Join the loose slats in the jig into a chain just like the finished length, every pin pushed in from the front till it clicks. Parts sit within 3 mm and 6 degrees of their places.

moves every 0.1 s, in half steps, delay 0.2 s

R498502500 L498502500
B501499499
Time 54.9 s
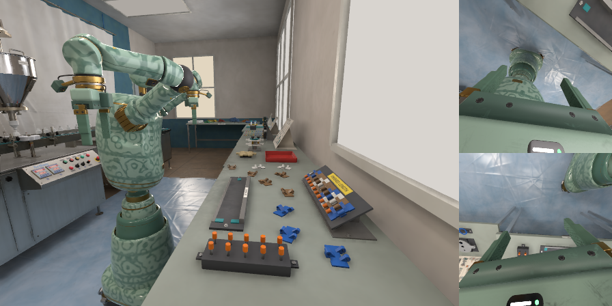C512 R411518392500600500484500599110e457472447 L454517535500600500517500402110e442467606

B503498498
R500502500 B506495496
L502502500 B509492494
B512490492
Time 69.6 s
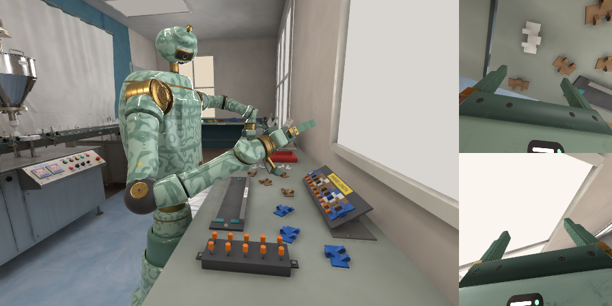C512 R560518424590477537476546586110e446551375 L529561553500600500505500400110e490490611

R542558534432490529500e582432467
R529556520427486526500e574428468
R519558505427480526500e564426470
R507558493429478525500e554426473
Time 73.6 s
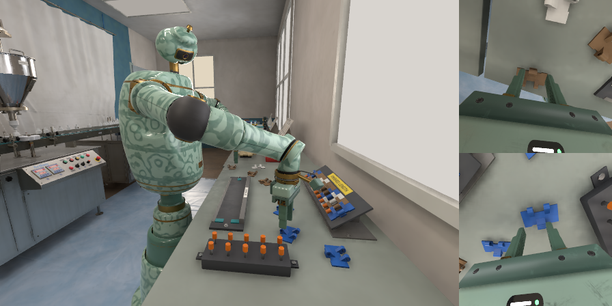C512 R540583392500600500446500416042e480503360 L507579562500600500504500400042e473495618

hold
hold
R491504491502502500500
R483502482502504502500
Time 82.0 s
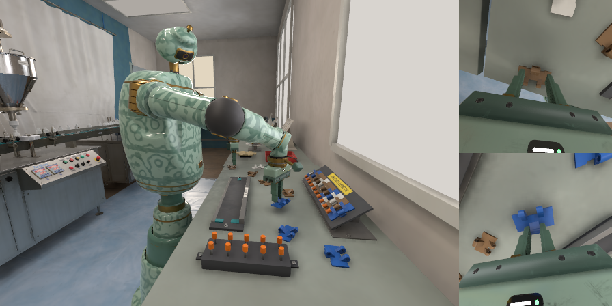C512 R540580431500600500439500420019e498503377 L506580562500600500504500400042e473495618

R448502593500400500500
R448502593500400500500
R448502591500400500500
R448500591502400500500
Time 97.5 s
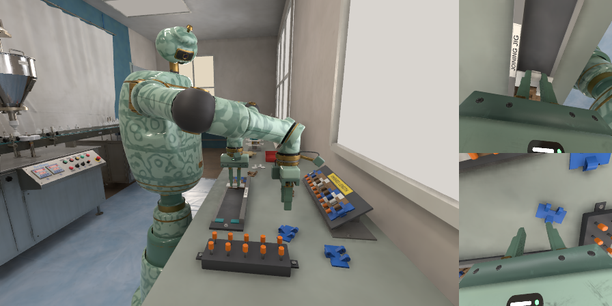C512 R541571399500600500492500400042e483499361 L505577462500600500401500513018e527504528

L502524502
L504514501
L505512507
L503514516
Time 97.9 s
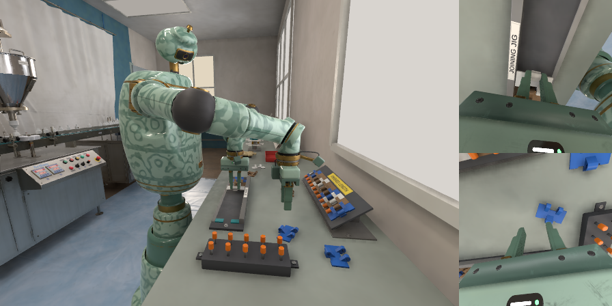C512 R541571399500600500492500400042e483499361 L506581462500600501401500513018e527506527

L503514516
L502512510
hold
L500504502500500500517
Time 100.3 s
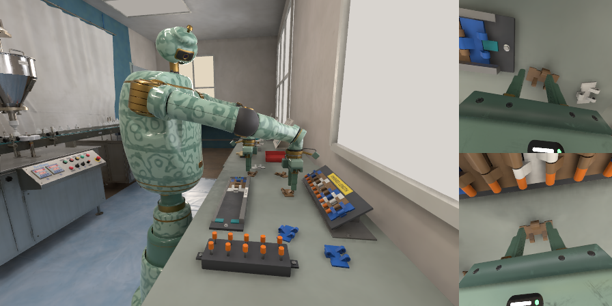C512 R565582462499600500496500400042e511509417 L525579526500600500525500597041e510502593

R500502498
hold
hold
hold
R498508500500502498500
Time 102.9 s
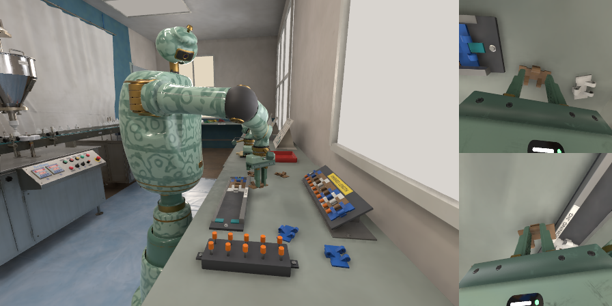C512 R527576454501600500408501460019e506495390 L526579530500600500531500595041e508502596

R416510481500552502500
R439512487498522502500
R467510493498506502500
hold
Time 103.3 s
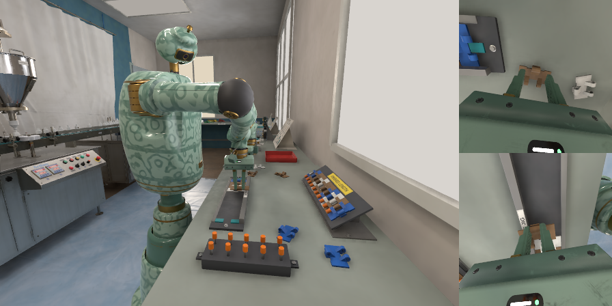C512 R507577449501600500401501511019e503492384 L526579530500600500531500595041e508502596

hold
R498502500
R498502502
R499506508 L498504500
R500512514 L496504501500498500500
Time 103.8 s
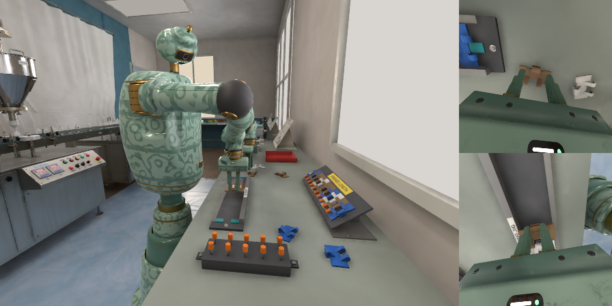C512 R503578448500600499401500514019e503493383 L526579530500600500531500595041e508502596

R500518514500500498500 L496506503
R501520508 L498510502
R505514503 L500516500
R504510501 L500520498
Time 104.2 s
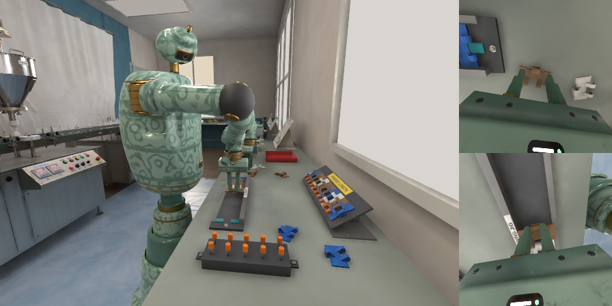C512 R503580450500600499401500514019e504495386 L526580530500600500530500595041e508502596

R505512507 L500520500
R503514516 L498520500
R503514516 L498518500
R502512510 L500514500
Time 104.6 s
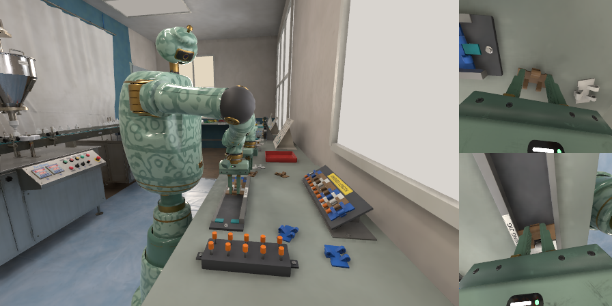C512 R504583451500600499401500514019e505497387 L526583530500600500530500595041e508504596

R501508504
R500502502500500500517 L500504498500500500469
hold
hold
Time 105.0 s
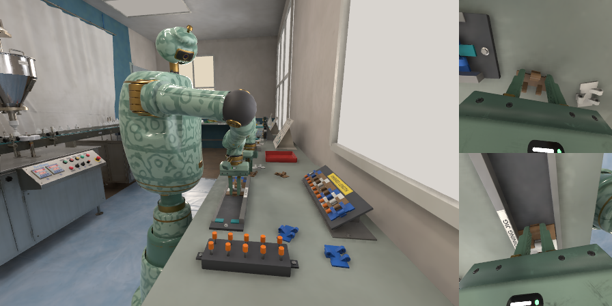C512 R504584454500600499401500514019e506498390 L526585530500600500530500595041e508505595

hold
R500500498502498500506 L498498498
R509484491502488500500 L497480492500492500500
R521470478500476500500 L493462479500480500504
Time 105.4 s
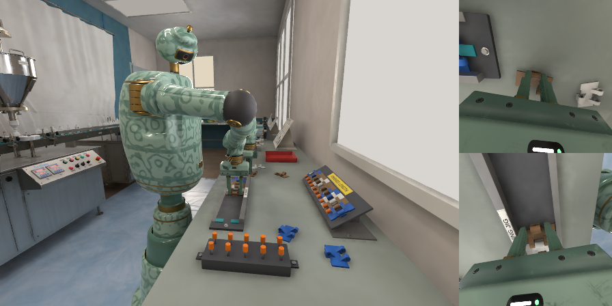C512 R504584454500600499401500514036e506498390 L526586530500600500530500595018e508506595

R544468457498458500500 L483464454500452500500
R569472436500442498500 L473480431500426500500
R576480427500432500500 L471492420502412500500
R575484425500430500500 L471496418502408500500
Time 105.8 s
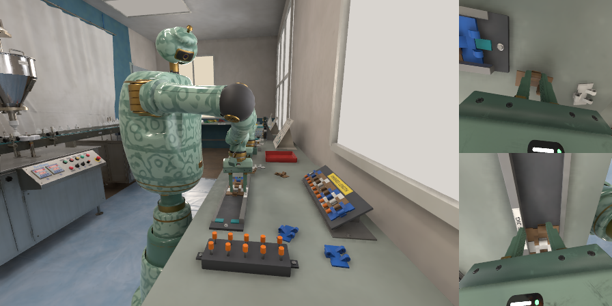C512 R509579449500600499400500497042e504494385 L524580525500600500513500599018e511503593

R577482427500430498500 L469498418500406500500
R577482427500430498500 L467500418498406500500
R574484430500430498500 L468500416498406500500
R568486432500436498500 L469498418500406500500
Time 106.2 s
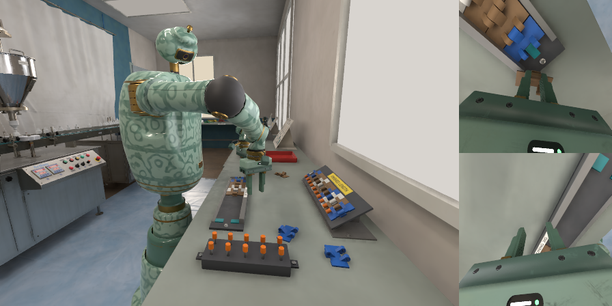C512 R525575434500600500414500450042e497492374 L518578508500600501450500587018e521504577

R552490447500454498500 L469498420500410500500
R537492464498474498500 L469498422500418500500
R520496483498488498500 L476498435498446500500
L480500451498476500500
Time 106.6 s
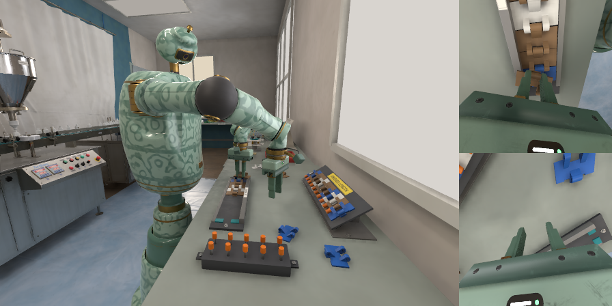C512 R539572420500600501443500418042e493493370 L512578491500600501407500538018e527504558

R500502500 L487500472
hold
hold
hold
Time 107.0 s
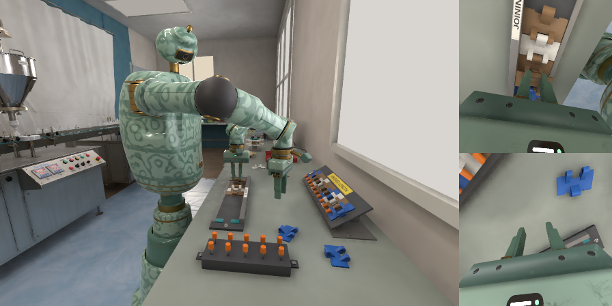C512 R541571418500600500447500415042e493493370 L507577480500600500401500513018e529503546

R498502500
hold
B500494500
B500483500
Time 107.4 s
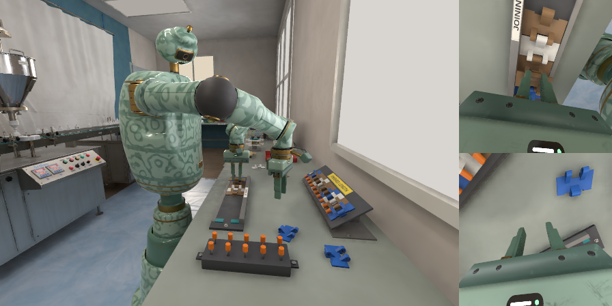C512 R541571418500600500447500415042e493493370 L507577480500600500401500514018e529503546

B500471500
B500461500
B500454501
B500451501
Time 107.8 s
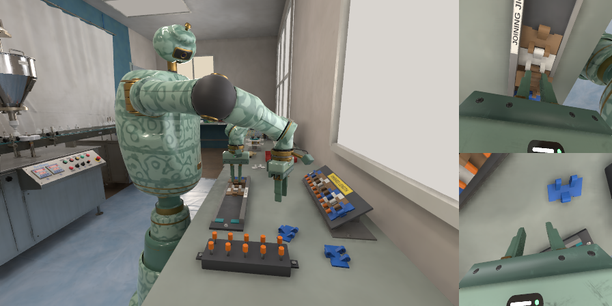C512 R540571410500600500447500415042e492493364 L506577472500600499401500514018e528503540

B500452501
B500456500
B500463500
B500473500
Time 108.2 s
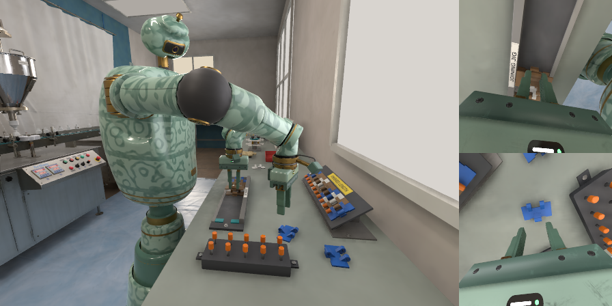C512 R537571390500600500447500415042e490493344 L504577452500600500401500513018e525503521

B500485500
hold
hold
hold
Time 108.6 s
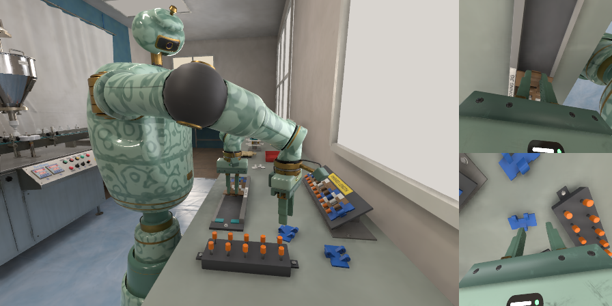C512 R536571380500600500447500415042e488493332 L502577442500600500401500513018e524503509

hold
hold
R527512481500488500500 L500516500
R559524464500474500500 L500526500502500498500
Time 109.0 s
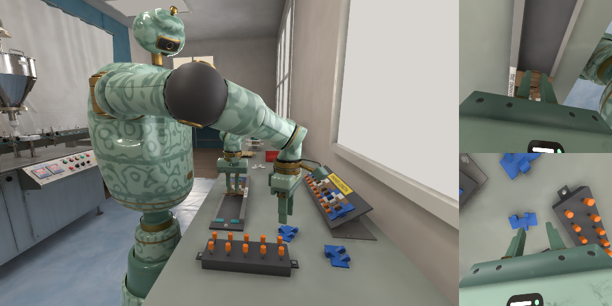C512 R536571380500600500447500415042e488493332 L502577442500600500401500513018e524503509

R587538446500462500500 L502524500
R597542438500454500500 L506514499
R584536444500460498500 L503512508
R560526460500472498500 L503514516
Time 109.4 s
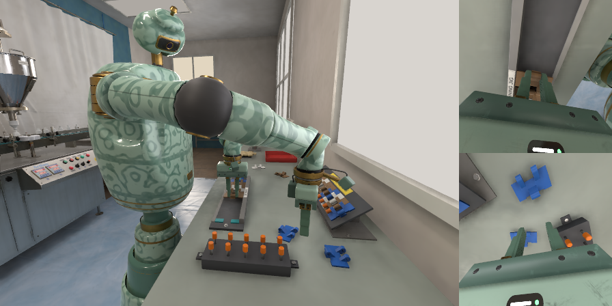C512 R549576372499600500466500406042e491497335 L503581442501600501401501513018e523506508

R533516479 L503514516
L502512512
L501508506
L500504502500500500517
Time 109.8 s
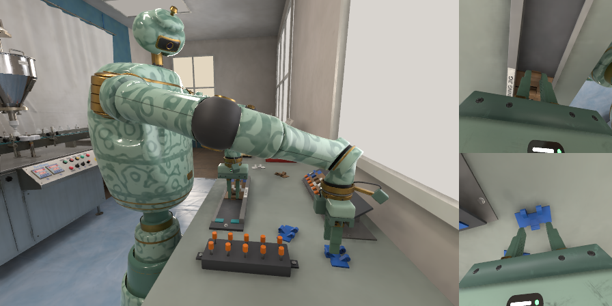C512 R560581365499600500482500402042e495504343 L503583445501600500401500513018e523507510

hold
hold
hold
L500498502500500500506
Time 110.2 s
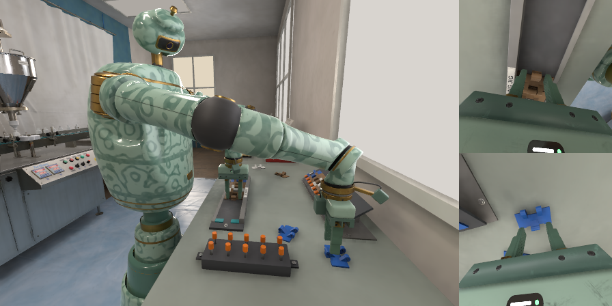C512 R560581365500600500482500402042e495504343 L504584445500600500401500513035e523508511

L505486519
L515476542500498500500
L526482577500496500500
L537494605500494500500
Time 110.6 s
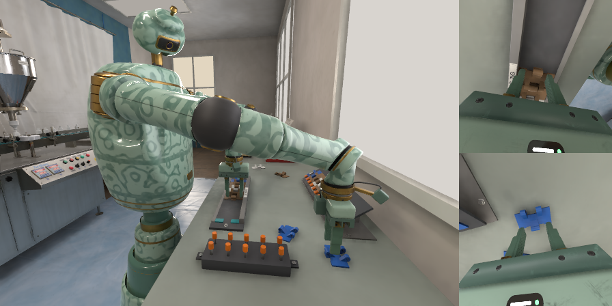C512 R560581364500600500482500402042e495504343 L505582448500600500401500513041e523507513

L539500619500492500500
L542502621500492500500
L542502621502492500500
L542502621502492500500
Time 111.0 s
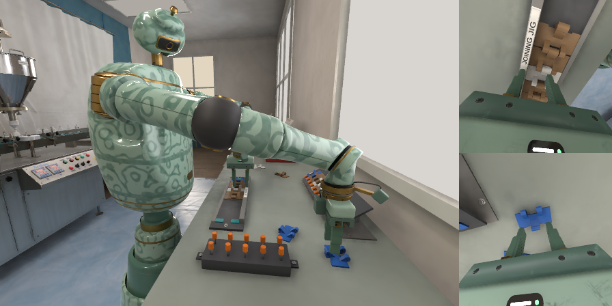C512 R560581365500600500482500402042e495504343 L512580469500600500400500508041e518502534

L541502619502492500500
L542502621500492500500
L542502621500492500500
L541502619502492500500
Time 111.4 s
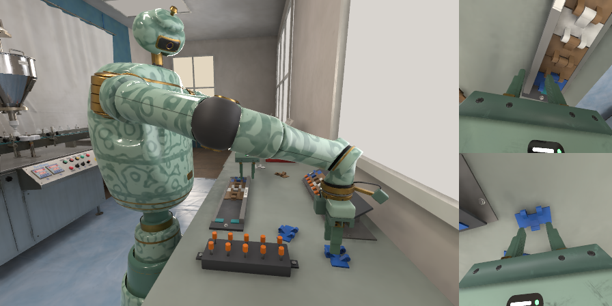C512 R560581365500600500482500402042e495504343 L521580495500600500400500503041e505499557

L541502619502492500500
L541502619502492500500
L542502621500492500500
L541500619500492500500
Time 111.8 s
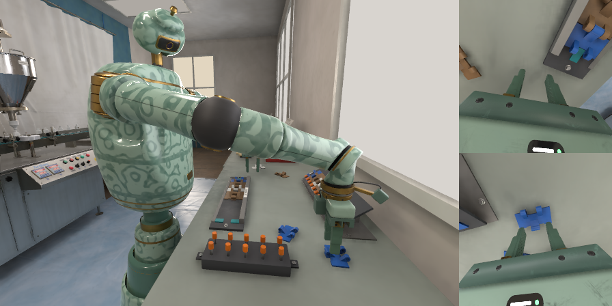C512 R560581365500600500482500402042e495504343 L530580520500600500400500497041e489497570

L541500617502492500500
R500502500500498500500 L538502609502494500500
L530502586
L521502557
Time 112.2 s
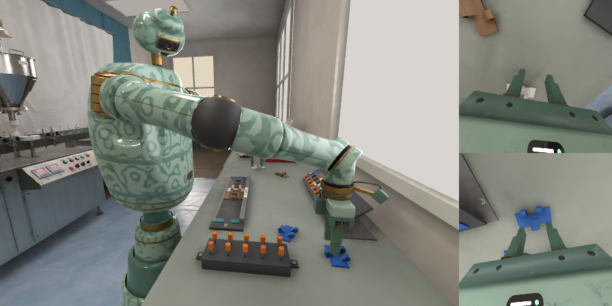C512 R560581365500600500482500402042e495504343 L539580545500600500400500491041e481496575

L511502529
hold
L500500500500498500500
hold
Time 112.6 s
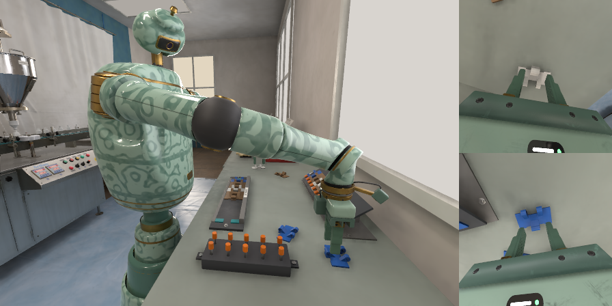C512 R560581365500600500483500402042e495504343 L543580556500600500400500491041e480496576

hold
R483500519500508500500
R462500540500518500500
R443500562500528500500e491478479
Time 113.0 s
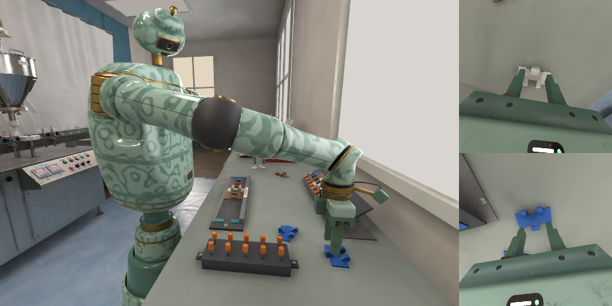C512 R560581365500600500482500402042e495504343 L543579556500600500401500490041e480496576

R433500575500536500500 L498502500
R428500580500538500500
R431502576500536500500
R443502560502528502500
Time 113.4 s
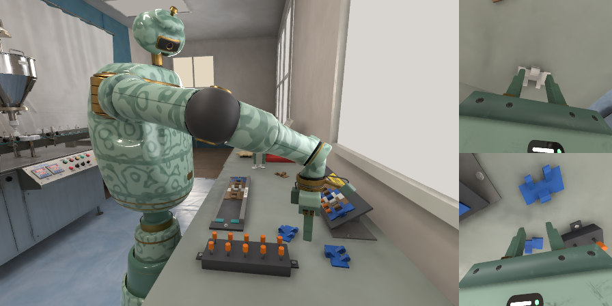C512 R548581379500600500461500408042e494501340 L543580556500600500401500490041e480496576

R460502543502518502500
R479502522
hold
hold
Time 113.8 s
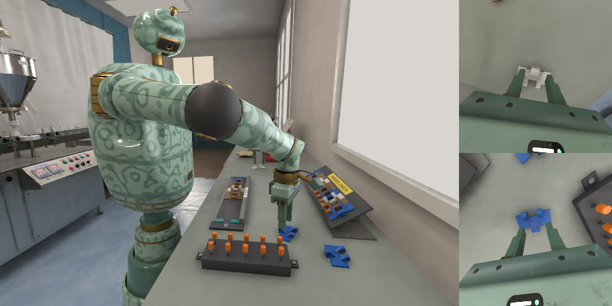C512 R538581390500600500446500416042e494499340 L543580556500600500401500490041e480496576

hold
R496510503500502500500
R493520505500504500500
R492526503
R498524500
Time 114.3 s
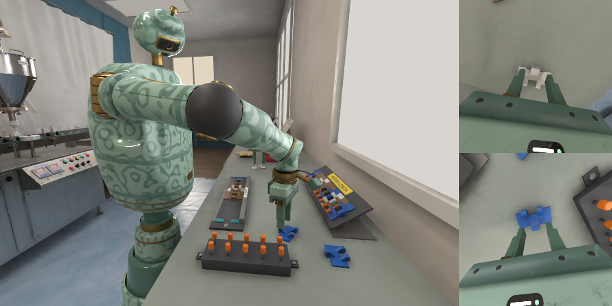C512 R537581390500600500445500416042e494499340 L543580556500600500401500490041e480496576

R500520500
R500512500500500500469
hold
R500502500
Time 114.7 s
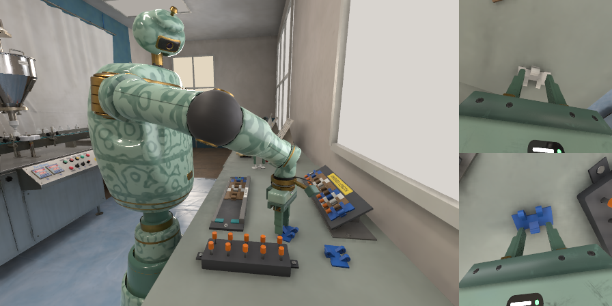C512 R537586391500600500444500417042e494502341 L543580556500600500401500490041e480496576

hold
R498498502500498500500
R491478507500488500500
R482456517500474500500
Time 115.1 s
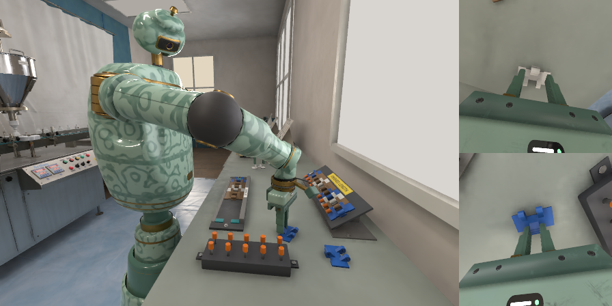C512 R537586391500600500444500417019e494502341 L543580556500600500401500490041e480496576

R466460538500444500500
R450478555498414500500e510488513
R441494564498398500500e513498520
R438498569500396500500
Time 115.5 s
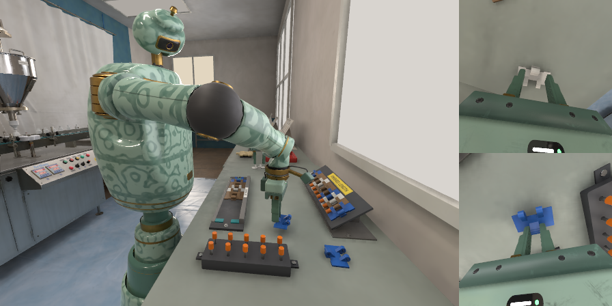C512 R532579396500600500471500404019e494499340 L543579556500600500401500490041e480496576

R438500569500396500500
R438500567500396502500
R440500566500396502500
R438500567500396500500
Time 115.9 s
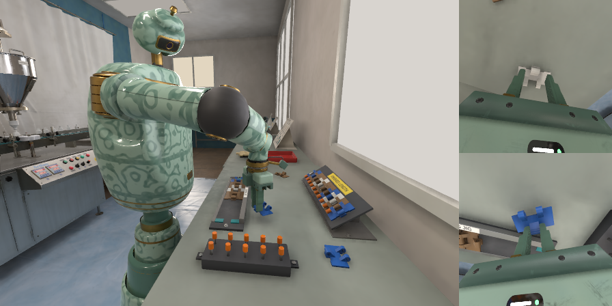C512 R519578410500600499545499411019e497500345 L543580556500600500401500490041e480496576

R440500566500400500500
R441500564500408500500
R450500555502438500500
R458500543502470500500
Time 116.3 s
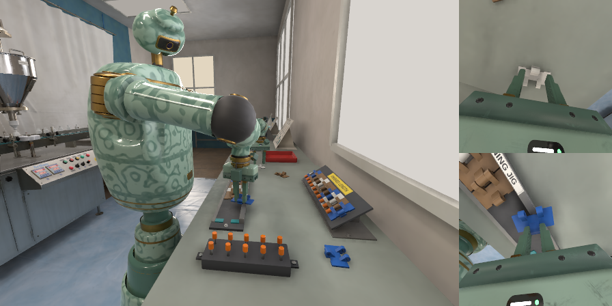C512 R507578424500600499594500465019e502503355 L543580556500600500401500490041e480496576

R475500524500490502500
hold
hold
R500502500
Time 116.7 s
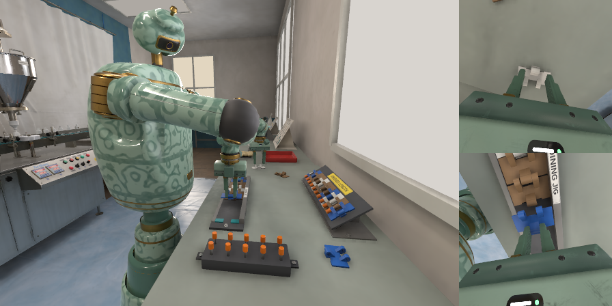C512 R500578432499600499599500486019e504505363 L543580556500600500401500490041e480496576

hold
R500508498502502500500
R501514496 L502502498
R501518496 L502504498
R502520498500502500500 L500506498
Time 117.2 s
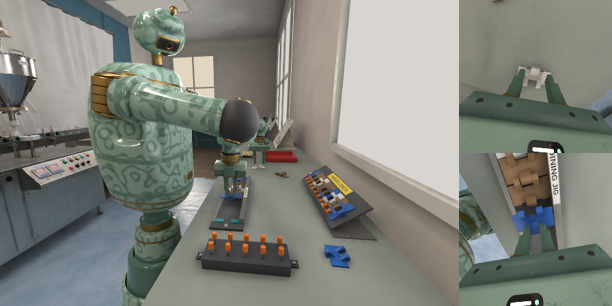C512 R500578432499600500599501485019e504505363 L543580556500600500401500490041e480496576

R504516499 L498514500
R506512501 L498520500
R505512507 L500522500
R504514514 L500520500
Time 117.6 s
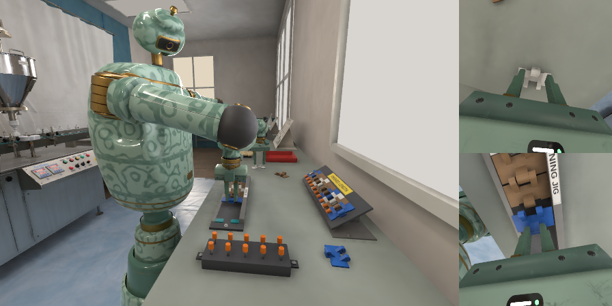C512 R501582431499600500599501484019e503508362 L543581555500600500401500490041e480496575

R504514515 L500518500
R504512514 L500514500
L500508500
R502504502500500500517 L500504500500500500469
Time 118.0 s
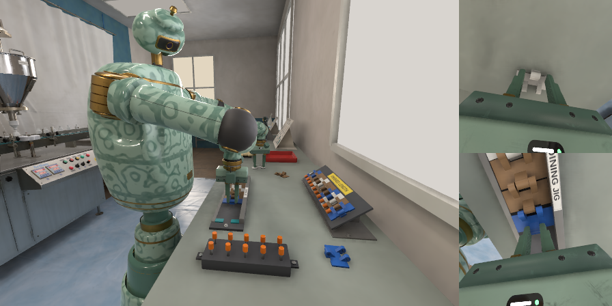C512 R501584434499600500599501485019e504510364 L543585555500600500401500490041e482498575

hold
hold
hold
R500498498500502498506 L498498498
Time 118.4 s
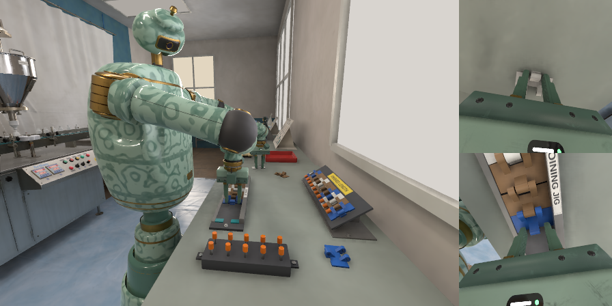C512 R502585435499600500599501485036e504510365 L543586555500600500401500490018e482498575

R512484484500510498500 L494480489
R529472465500520500500 L491460471502500498504
R551478437500540500500 L479464434502502500500e498484502
R585488408497558496500 L468482402500506500500e510488496
